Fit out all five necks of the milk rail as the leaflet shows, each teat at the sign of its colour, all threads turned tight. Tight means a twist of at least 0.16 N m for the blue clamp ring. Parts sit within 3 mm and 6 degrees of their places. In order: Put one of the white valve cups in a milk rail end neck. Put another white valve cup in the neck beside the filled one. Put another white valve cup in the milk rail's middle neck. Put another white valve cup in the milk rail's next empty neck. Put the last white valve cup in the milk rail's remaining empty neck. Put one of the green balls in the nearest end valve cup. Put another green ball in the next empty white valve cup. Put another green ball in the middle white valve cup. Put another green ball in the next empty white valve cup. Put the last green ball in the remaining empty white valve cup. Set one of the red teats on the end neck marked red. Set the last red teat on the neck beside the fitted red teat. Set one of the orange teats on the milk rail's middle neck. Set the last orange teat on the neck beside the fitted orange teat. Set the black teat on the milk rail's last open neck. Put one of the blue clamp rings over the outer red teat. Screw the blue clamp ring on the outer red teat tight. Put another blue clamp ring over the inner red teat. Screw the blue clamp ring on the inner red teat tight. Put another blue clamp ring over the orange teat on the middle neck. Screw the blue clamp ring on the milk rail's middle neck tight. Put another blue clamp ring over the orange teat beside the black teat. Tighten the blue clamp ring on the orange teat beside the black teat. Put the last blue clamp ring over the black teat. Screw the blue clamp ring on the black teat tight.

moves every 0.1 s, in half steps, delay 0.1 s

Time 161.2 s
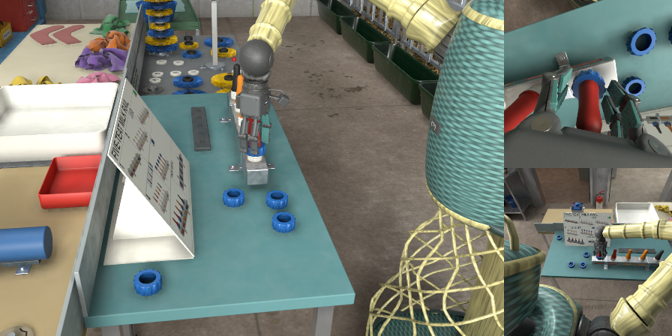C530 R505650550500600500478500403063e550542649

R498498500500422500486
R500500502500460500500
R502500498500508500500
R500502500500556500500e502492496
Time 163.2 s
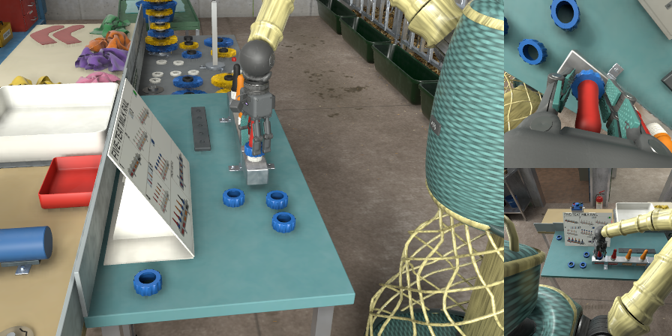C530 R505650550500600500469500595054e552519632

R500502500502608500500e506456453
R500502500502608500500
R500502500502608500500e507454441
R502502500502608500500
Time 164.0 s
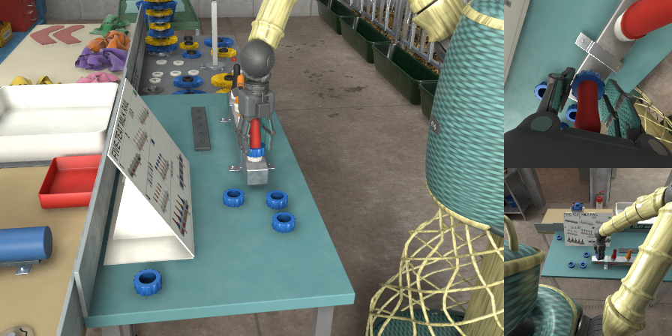C530 R505651550500600499597501524054e556499606

R500502500502526500500
R500498500500476500500e496508516
R500498500500430500500e491528555
R500500500500404500500e489542571
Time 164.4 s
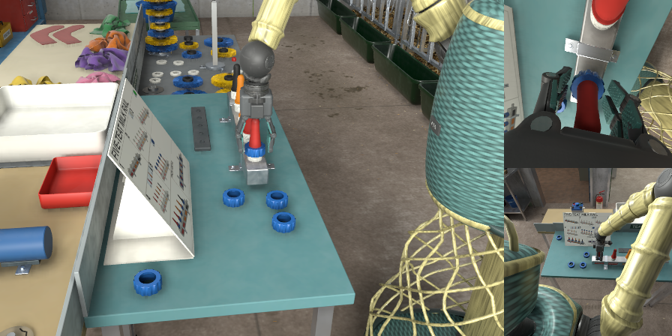C530 R505651550500600500598500519064e555501609

R500502500500396500500e489548573
R500500500500392500500
R500500500500392500500e490550565
R500500500500392500500
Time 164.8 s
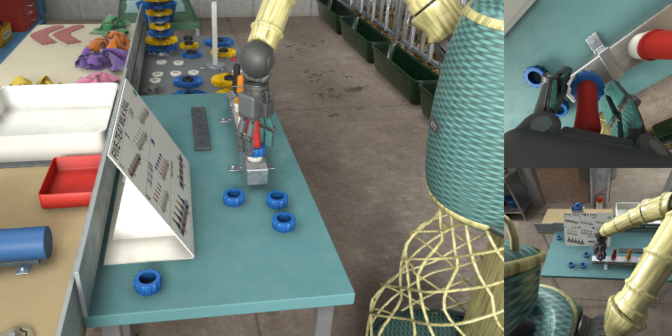C530 R505651550500600500545500589064e553511624

R500500500498392500500e493548555
R500500498498394500500e493548551
R500500500500394500500e494544543
R500500500500396500500
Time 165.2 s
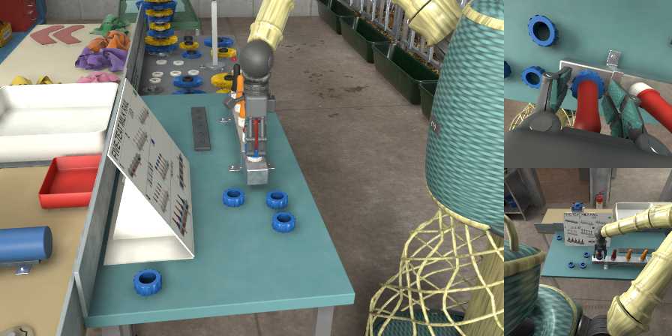C530 R505651550500600500475500597064e551521634

R500500498500398500500e495538533
R500500498500396500500
R500500500500396500500e497534528
R502500500500398500500
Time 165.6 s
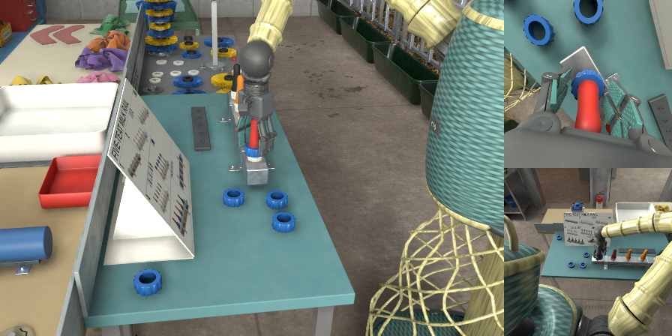C530 R505651550500600500413500549064e550529641

R502500500498396500500e498532524
R500500498498396500500e498532524
R500500500500398500500e498530520
R500500500500398500500
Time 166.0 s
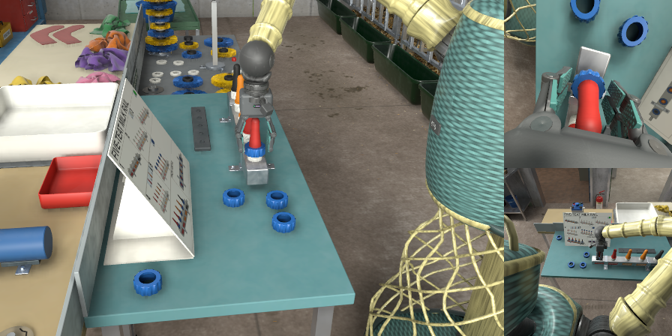C530 R505651550500600500404500473064e550536646

R500500498500396500500e497526516
R500500498500396500500
R500500500500398500500e499522516
R500500500498398500500
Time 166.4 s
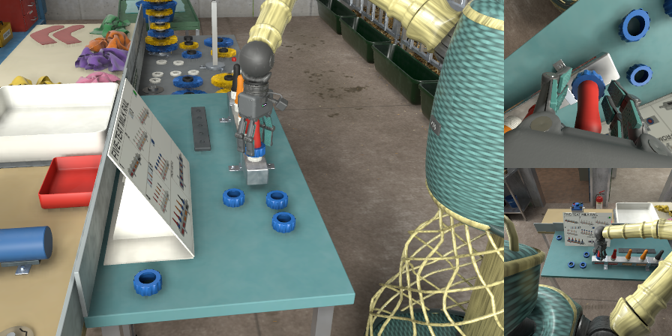C530 R505651550500600500452500412064e549541649

R502500500498398500500e501520514
R500498498500408500500e499520512
R500500498500446500500
R500500498500482500500
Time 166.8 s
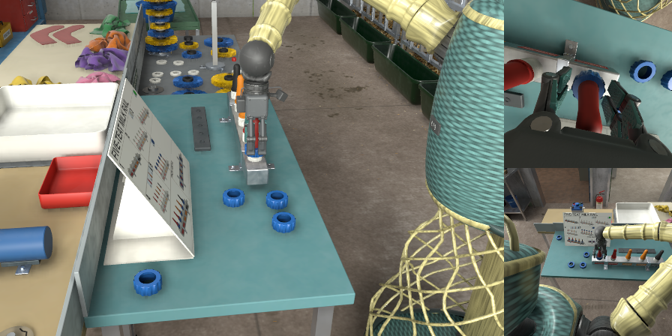C530 R505651550500600500520500402064e549545651

hold
hold
R500500500500500500485
R500500500500506500500
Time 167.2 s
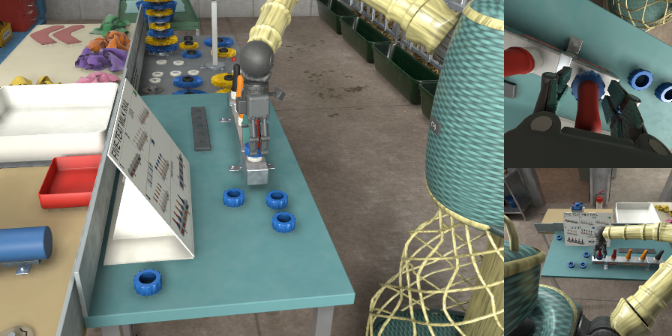C530 R505651550500600500524500403064e549545651

R500500500500542500500
R500500500500578500500e501484492
R500500500502596500500e501482494
R500500500502604500493
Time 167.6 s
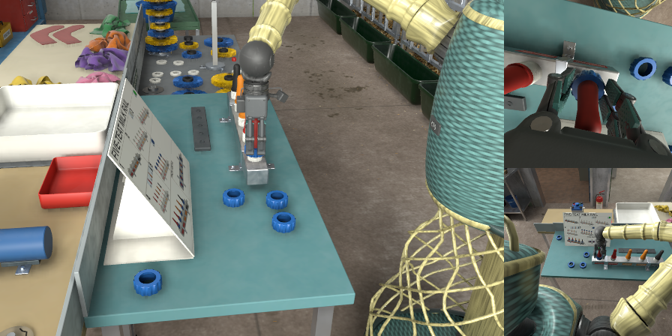C530 R505651550500600500484500401054e549542649

R500500500502604500504e501478488
R500500500502602500500
R500500500502602500500e501474484
R500500500502604500500
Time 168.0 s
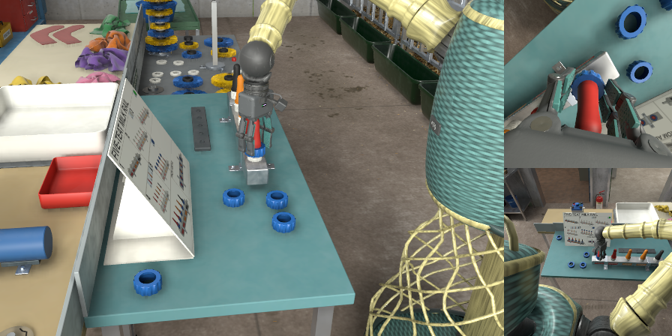C530 R505651550500600499418500442054e550537646

R500500500502604500500e502472482
R500500500502602500500
R500500500502604498500e500472478
R500500500502604498500
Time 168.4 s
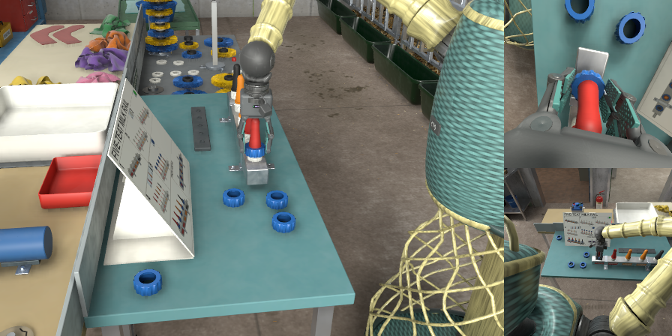C530 R505651550500600500404500528054e550531642

R500500500500604498500e502468476
R500500500500604498500e504470476
R500500500500604498500e503468472
R500500500500604498500e503466470
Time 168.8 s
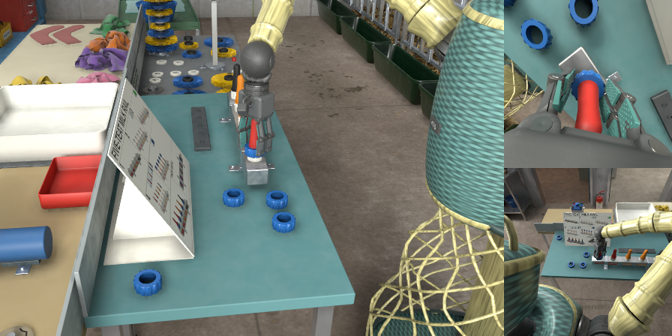C530 R505651550500600500444500583054e551523636

R502500500500604498500e505464465
R502500500500606500500e506462461
R502500500500608500500
R502500500500608500500e505456449
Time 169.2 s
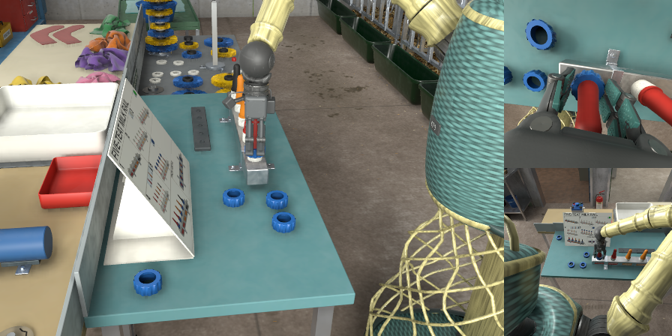C530 R505651550500600500522500598054e552514627

R502500500500608500500
R502500500500608500500e508454437
R502502500502606500500
R502502500502604500500e509456427
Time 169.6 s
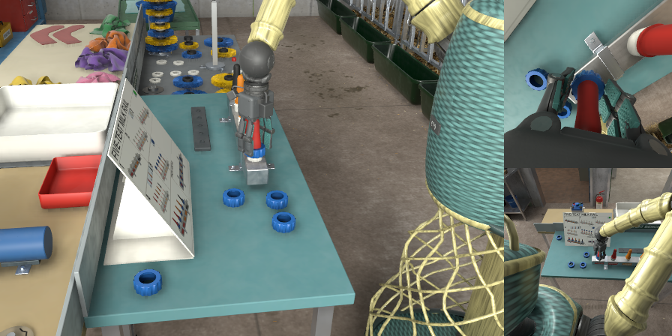C530 R505651550500600500586500550054e554504613

R500500502502586500500
R500500500500548500500
hold
hold
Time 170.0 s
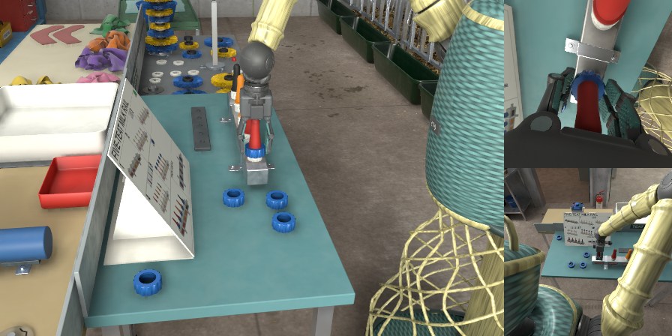C530 R505651550500600500600500504054e555500605

R502498500500502500524
hold
R500500500500500500500
R500498500
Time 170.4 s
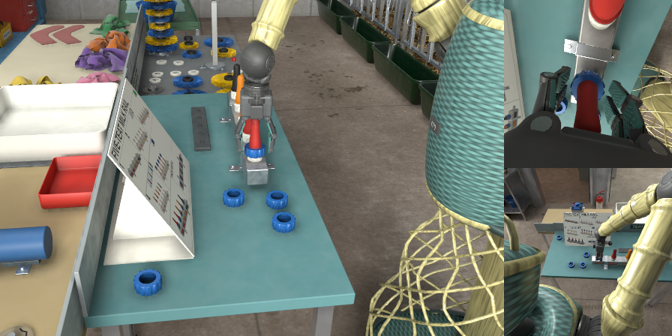C530 R505651550500600500600500503078e555499605

R500482500
R500460500500496500500
R500424498500486500500e542480542
R502400498500474500500e554480559
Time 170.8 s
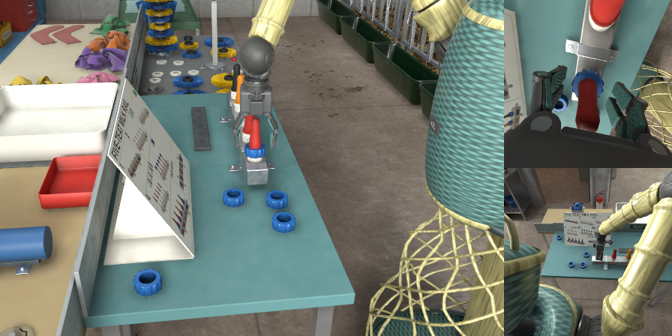C530 R505642550500600500600500508078e561497610

R505398487500456500500e548488562
R507416471500438500500e529504552
R515456442500426498500e494516521
R524494415500420498500e463524487
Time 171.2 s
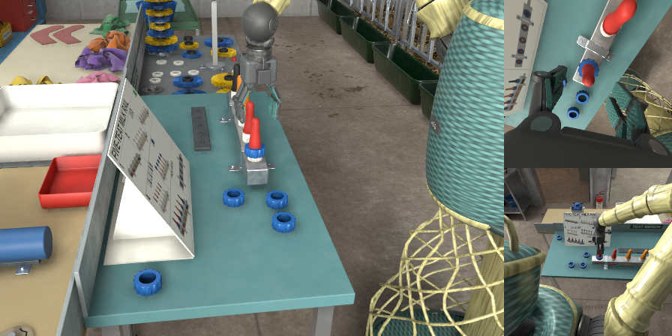C530 R507625546499600500591501542078e567496620

R529530397500418500500e438532462
R532554393500418500500e425540445
R533568397500418500500e420548435
R531574397498416500500e419554431
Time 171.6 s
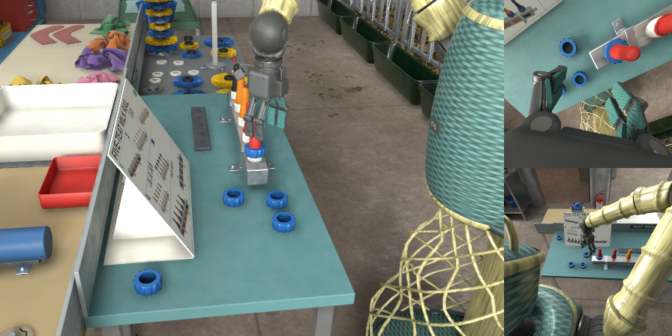C530 R513633524500600501548499588078e552504608

R531578399498418500500e421560427
R529578405498422500500e427562422
R525576419498432500500e437560428
R520570434498444500500e448556439
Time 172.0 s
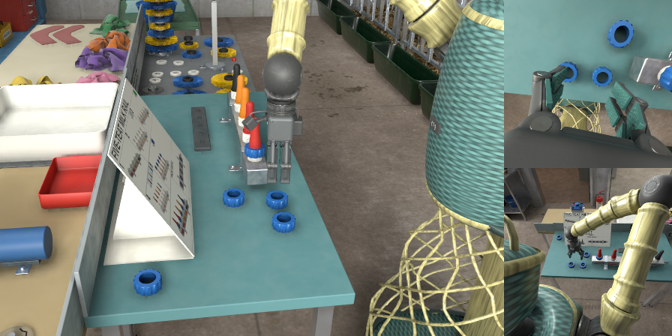C530 R519649503500600501489499599078e536517591

R514556457498462500500
R508540479498480500500
R503522492498492500500
R502510498
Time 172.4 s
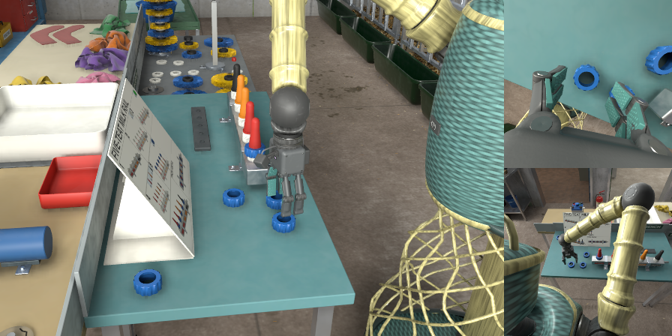C530 R522660495500600500465500594078e530524584

hold
R500500498500500500500
R500500498
hold
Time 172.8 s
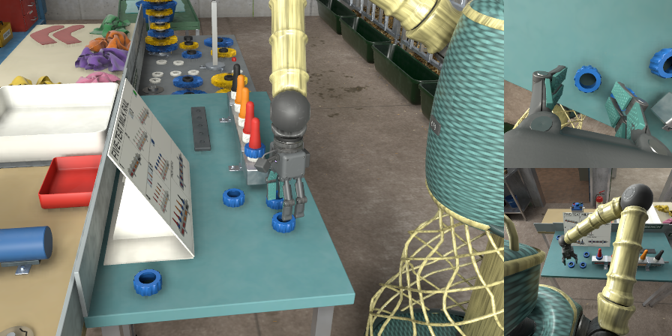C530 R522661494500600500465500594078e530524584

hold
hold
R502512500
R502526500
R500534500e487522489
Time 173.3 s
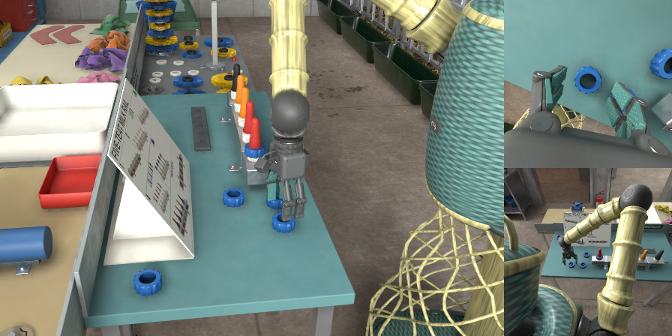C530 R522663494500600500465500594078e529525582

R500536500
R500528500
R500518500500500500471
hold
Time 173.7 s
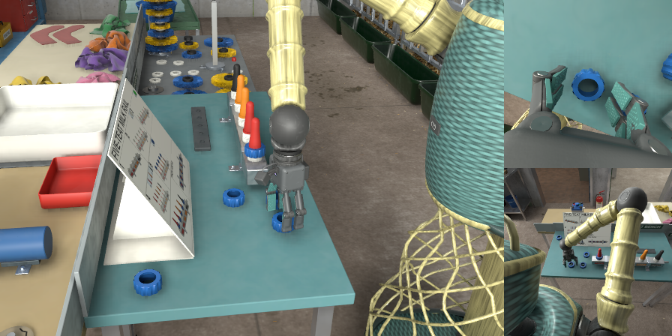C530 R522670494500600500465500594078e527529580

hold
hold
hold
R502500500500500500494
hold
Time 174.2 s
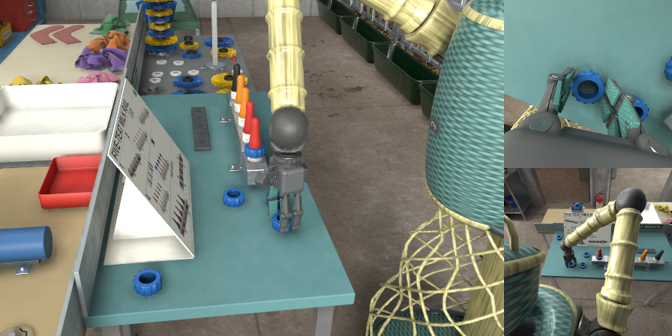C530 R522671494500600500465500594054e527529580

hold
hold
R500480500500498500500
R498456500500496500500e512480523
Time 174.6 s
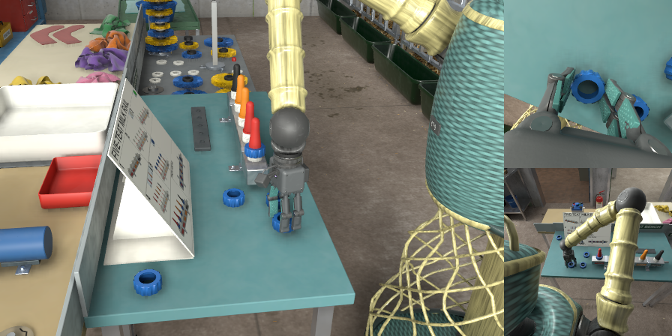C530 R522669494500600500464500593054e528528580

R499422506500488500500e522468546
R497394514500476500500e534460567
R494380527500464500500e540464585
R490378539500454498500e541474597
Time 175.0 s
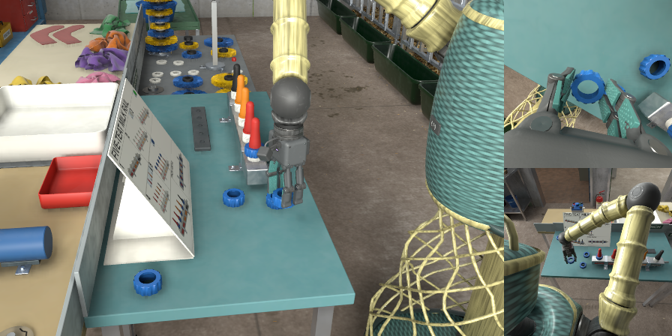C530 R521648498499600500449500586054e535520594

R485386558500446498500e542486611
R481400574500442500500e545498616
R476418593502440500500e545512622
R474434607502440500500e547524622
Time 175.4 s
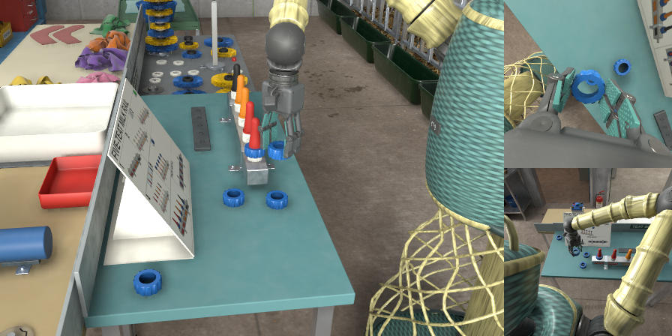C530 R518625513500600500417500556054e545519620

R470452615502440500500e550534624
R467468624502440500500e551544620
R467482626502442500500e553550612
R468490628502442500500e556554607
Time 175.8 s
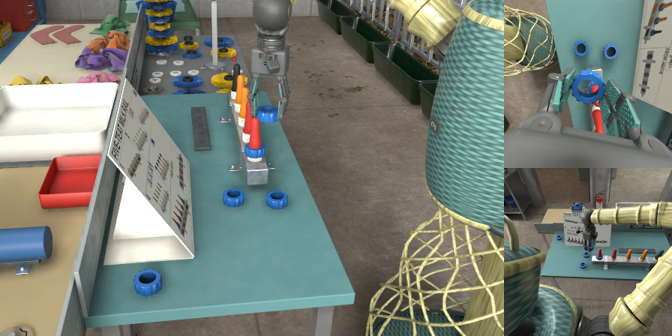C530 R510617543500600499400500509054e557528647

R468494628502442500500e557554597
R468498628502446500500e558554587
R470508615502456500500e553550573
R475516597502468500500e543544556
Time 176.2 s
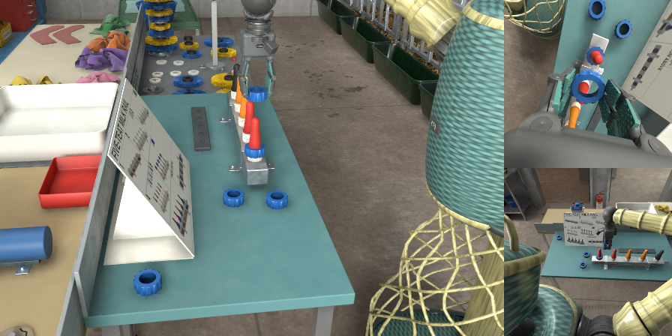C530 R504617570500600499404500472054e569540667

R484522566502480500500
R491524537
R495518514502498500500
R498510502
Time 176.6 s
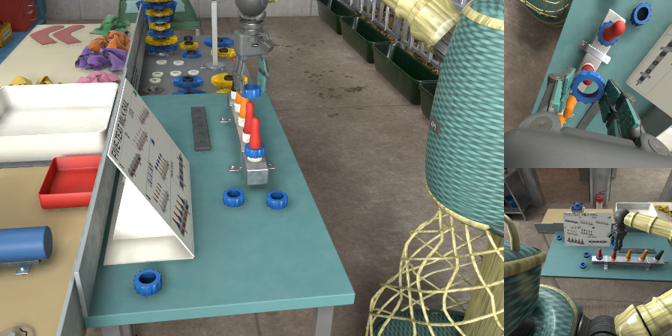C530 R502621577500600500406500466054e573545672

hold
hold
R500500500
hold
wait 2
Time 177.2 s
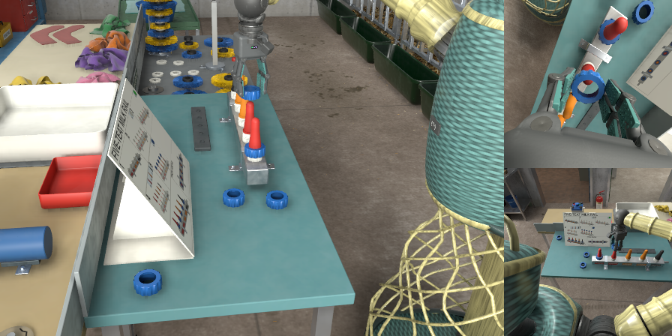C530 R502622577500600500406500466054e573545672

hold
R502500498
hold
hold
R500498498
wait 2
R500512500500488500500
R500526500500472500500
R500546500500452500500e491528507
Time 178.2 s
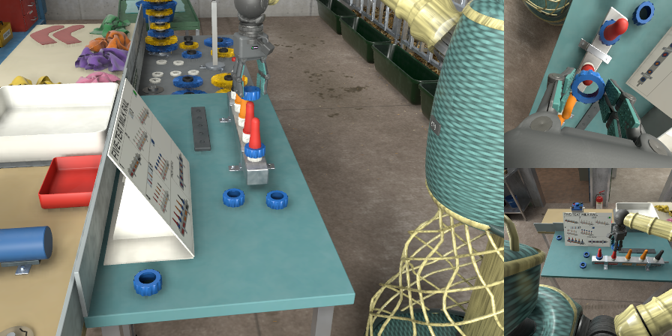C530 R502624577501600500410501457054e572546672

R500562500500436502500e487538507
R500572500498428500500e486538505
R500568500498426500500e486534503
R500556500500424502500e488530503
